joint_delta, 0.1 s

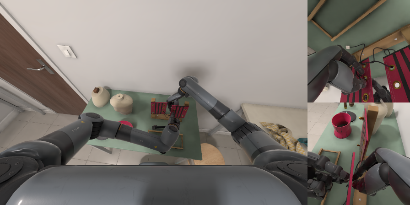R joints 29 36 -36 90 75 -86 -22, 479 -131 954, -49 -10 -86, 32 90 -29, 0, tips 16 37 123, 24 51 125, 6 44 65, -13 42 58. L joints 44 18 -99 98 -10 -66 -59, 440 -131 954, 97 -20 -16, 21 30 93, 3, tips 17 -33 124, 25 -60 125, 6 -44 74, -13 -40 66. Torso joints 832. Head 0 56. Camera 122 0 1575, 56 0 -83, 0 -100 0

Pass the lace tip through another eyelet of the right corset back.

Rt502506498i499494497m500501500r500501499 L500500500500500500500502t500501500i500499500m500500500r500499501
